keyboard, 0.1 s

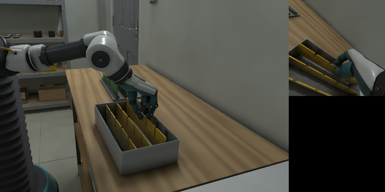R 2 298 628, 6 100 -2, 93 -5 37, 0, tips 15 40 124, 24 53 126, 7 54 125, -10 43 56, -22 41 51. Base. Camera 375, 1 35 94, 100 -2 0

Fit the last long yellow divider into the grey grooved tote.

> f4
